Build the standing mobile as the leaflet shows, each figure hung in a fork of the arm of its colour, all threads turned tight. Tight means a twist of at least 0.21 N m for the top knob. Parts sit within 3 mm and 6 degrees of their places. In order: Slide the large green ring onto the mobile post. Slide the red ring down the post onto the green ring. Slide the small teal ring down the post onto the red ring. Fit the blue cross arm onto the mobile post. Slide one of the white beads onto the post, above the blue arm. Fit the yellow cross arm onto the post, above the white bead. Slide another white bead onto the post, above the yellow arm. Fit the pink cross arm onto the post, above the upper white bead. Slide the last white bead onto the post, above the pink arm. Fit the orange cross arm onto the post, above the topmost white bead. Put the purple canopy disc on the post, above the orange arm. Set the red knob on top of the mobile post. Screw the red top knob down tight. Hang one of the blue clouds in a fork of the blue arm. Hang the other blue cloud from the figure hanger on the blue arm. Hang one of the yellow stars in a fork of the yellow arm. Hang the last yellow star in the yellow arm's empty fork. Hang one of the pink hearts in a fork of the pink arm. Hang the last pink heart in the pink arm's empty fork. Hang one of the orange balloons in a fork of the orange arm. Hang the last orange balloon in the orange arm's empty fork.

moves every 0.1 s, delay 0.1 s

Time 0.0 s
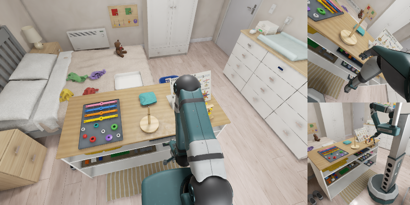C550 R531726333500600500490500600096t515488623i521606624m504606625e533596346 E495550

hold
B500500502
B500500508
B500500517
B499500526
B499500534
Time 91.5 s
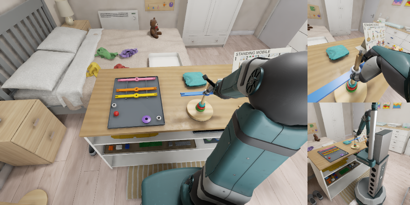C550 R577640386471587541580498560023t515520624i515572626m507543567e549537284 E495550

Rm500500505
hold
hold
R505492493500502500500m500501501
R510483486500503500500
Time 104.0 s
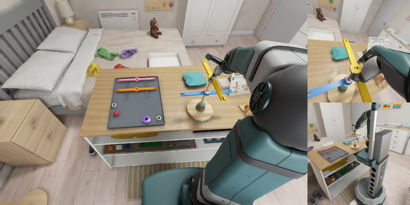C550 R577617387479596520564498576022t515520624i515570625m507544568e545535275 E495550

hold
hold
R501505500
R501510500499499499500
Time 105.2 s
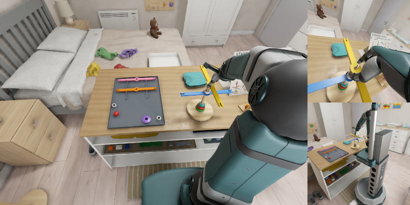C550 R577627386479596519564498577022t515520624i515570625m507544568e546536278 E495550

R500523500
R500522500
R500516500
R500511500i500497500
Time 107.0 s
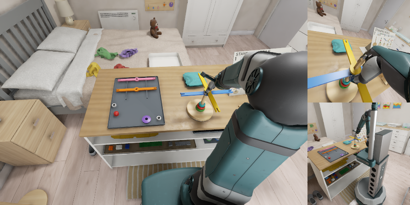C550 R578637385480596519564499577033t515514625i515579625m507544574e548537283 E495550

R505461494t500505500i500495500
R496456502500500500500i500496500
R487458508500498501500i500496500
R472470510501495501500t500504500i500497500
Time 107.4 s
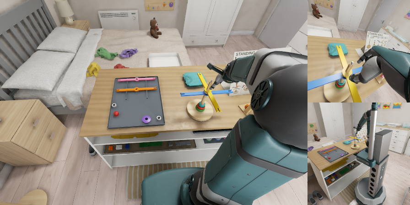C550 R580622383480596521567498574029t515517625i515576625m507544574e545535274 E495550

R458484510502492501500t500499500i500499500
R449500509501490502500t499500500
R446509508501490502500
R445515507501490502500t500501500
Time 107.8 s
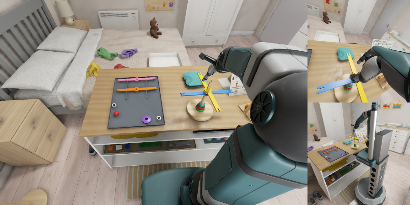C550 R566615387476595520559498581026t515518625i515574625m507544574e543535271 E495550

R444517506501489502500
R444520505501489502500
R445522505501489502500
R445524505501490502500
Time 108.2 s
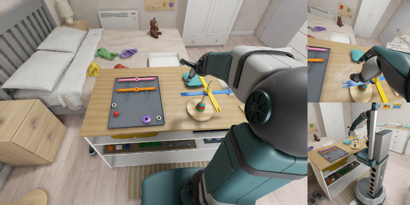C550 R544621389472594517547498588026t515519625i515575625m507544574e542535274 E495550

R446524505501490502500
R446525505501490502500
R446525504501490502500
R446526503501491502500
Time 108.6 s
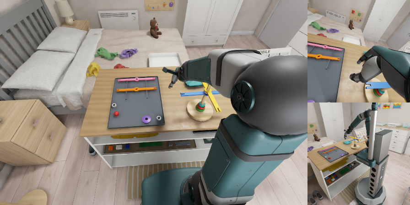C550 R523631391468594514534498594025t515519625i515575625m507544574e540536281 E495550

R446526503500491502500
R446526504500491502500
R447526504501491502500
R447526503501492502500
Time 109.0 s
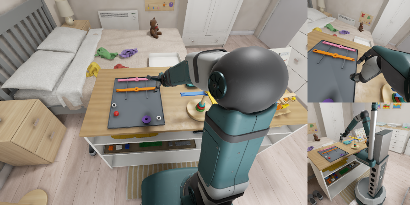C550 R502641392464593509521498598025t515519625i515575625m507544574e535539291 E495550

R447525503501492502500
R448526503500492502500
R448526503500492502500
R447526504500493502500
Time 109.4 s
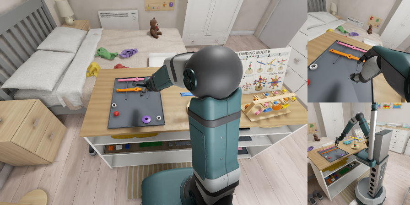C550 R482651394461592505509498600025t515519625i515575625m507544574e527544302 E495550

R447525504500493502500
R448525503501493502500
R449525503501494502500
R450526503500494502500
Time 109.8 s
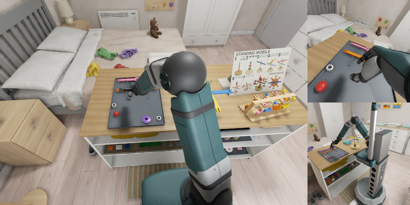C550 R461661395459591501499498600025t515519625i515575625m507544574e516553311 E495550

R453524503500495502500
R463518502500496502500
R475512501
R487506500500499501500
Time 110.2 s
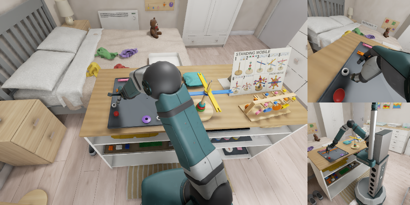C550 R442671396457590498492499600025t515519625i515575625m507544574e506563317 E495550

hold
hold
hold
R497509500501499500500
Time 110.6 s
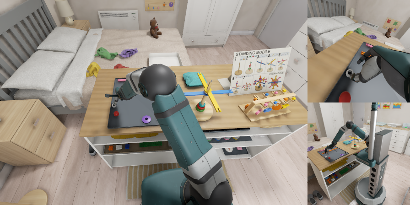C550 R439672396456590497491499600025t515519625i515575625m507544574e504565318 E495550

R494518499
R492522499500499500500
R492519500500499500500
R493516500500499500500
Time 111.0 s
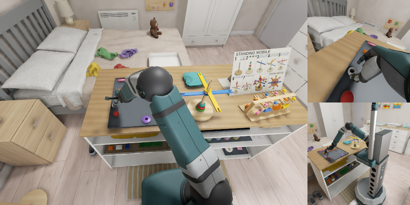C550 R437678396456590497489498599025t515519625i515575625m507544574e502569320 E495550

R495514499
R497508500
hold
hold
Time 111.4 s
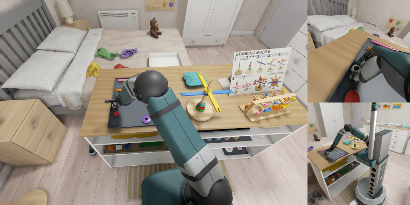C550 R435684396456590496488498599025t515519625i515575625m507544574e499573322 E495550

Rt500505500i500495500
hold
Rt500505500i500495500
Rt500505500i500495500
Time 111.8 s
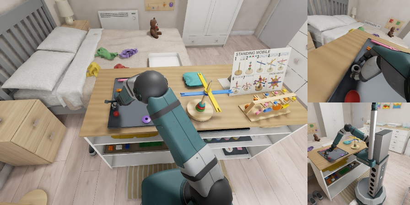C550 R435684396456590496488498599020t515523625i515571625m507544574e499573322 E495550

Rt500505500i500495500
Rt500505500i500495500
Rt500502499i500498499
Rt500505498i501494498m500500499
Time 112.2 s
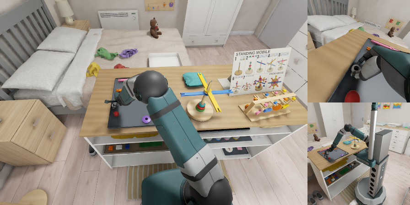C550 R435684396456590497488498599015t515526625i515567626m507544574e499573322 E495550

Rm500500497
Rt500506499
Rm500500497
Rm500500497
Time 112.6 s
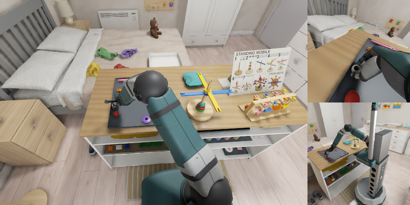C550 R435684396456590497488498599014t515526624i516566625m507544571e499573322 E495550

Rm500500497
R500498499
R501488499m500500498
R505476500
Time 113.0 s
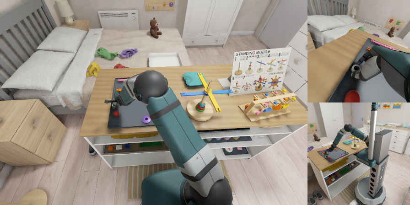C550 R435683396456590496488498599014t515526624i516566625m507544568e499573322 E495550

R518468499500502500500
R532465498500504500500
R543466496500506500500
R547467496500507500500
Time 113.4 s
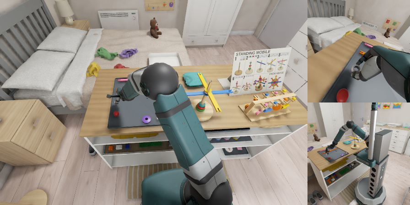C550 R444670395456590499492498600014t515526624i516566625m507544567e505563317 E495550

R549470496500507500500
R551471497499508499500
R552472497499508499500
R552472497500509500500
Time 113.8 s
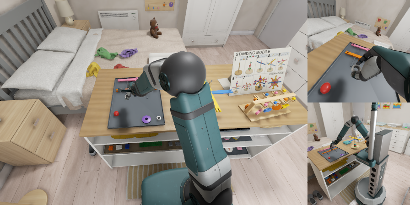C550 R464658394456590503503498600014t515526624i516566625m507544567e517551309 E495550

R552473497500509500500
R553473497500509499500
R553473497499509499500
R553473497499510500500
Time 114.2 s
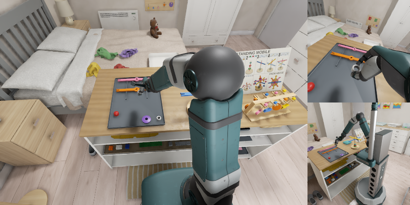C550 R484647392457590509516498599014t515526624i516566625m507544567e528543299 E495550

R553474497500511500500
R554474497500511500500t502506499i500495499
R554474497500511499500
R555475497499511499500
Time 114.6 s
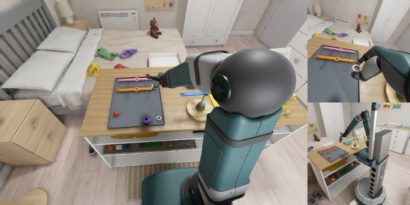C550 R505636391458589515530498595014t516526624i515566625m507544567e536538288 E495550

R555476497500512499500
R556477497500512500500
R556478496500512499500
R557479496499512499500
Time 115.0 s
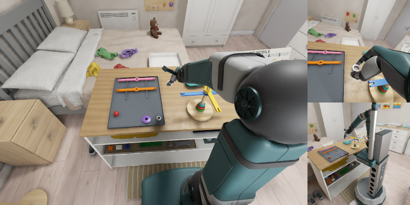C550 R526626390461590522545498589014t516526624i515567625m507544567e541535277 E495550

R558480496499513500500
R558482496500513500500
R559485496500513499500t500505499
R560488495500513499500
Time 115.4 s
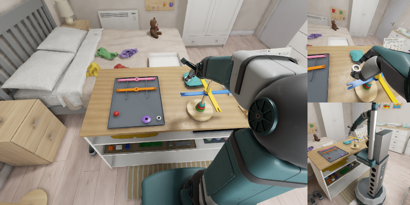C550 R549618388466590528560498580014t516526624i515567625m507544567e542535270 E495550

R560491495500514500500
R557494495500513500500
R546497496500510499500
R533499497500507499500
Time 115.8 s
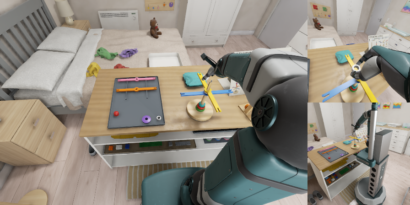C550 R571615386471590533573499568014t516526624i515567625m507544567e543535269 E495550

R519501498
hold
R503500500
Rt499505499
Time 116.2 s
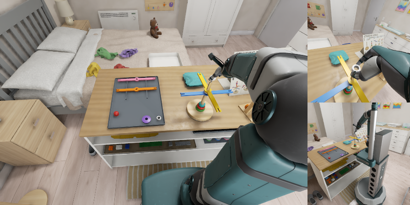C550 R577615386473590534576498565014t516526624i515567625m507544567e544535270 E495550

R501500500
R501505500
R500510501
R500513501
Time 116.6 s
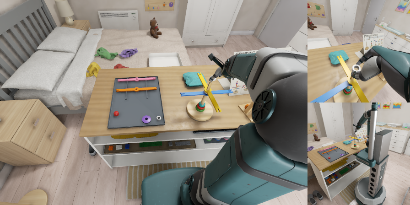C550 R577616386473590535576498565014t515526624i515567625m507544567e544535271 E495550

R500513500
R500512500
R500512500
R500516500
